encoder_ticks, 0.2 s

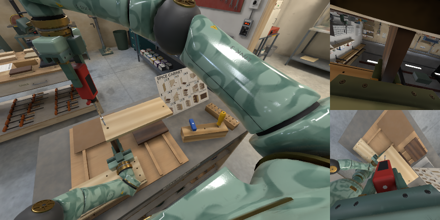R joints 110 -2 -89 51 150 -127 41, 510 9 1350, 0 0 -100, 86 -52 0, 42. L joints 49 -4 -126 53 -1 -109 -8, 507 9 985, 99 -1 13, 1 100 -1, 16. Torso joints 513. Base. Head -30 45. Camera 92 -41 1554, 61 -35 -71, -50 -87 0
3297,2027,1037,2628,3749,599,2513,42,2611,2001,615,2650,2034,813,1955,16,513,0,0,2048,1706,2560

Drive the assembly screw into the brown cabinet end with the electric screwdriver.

3296,2025,1037,2621,3749,596,2510,32,2613,2003,618,2658,2036,820,1962,0,513,0,0,2048,1708,2560
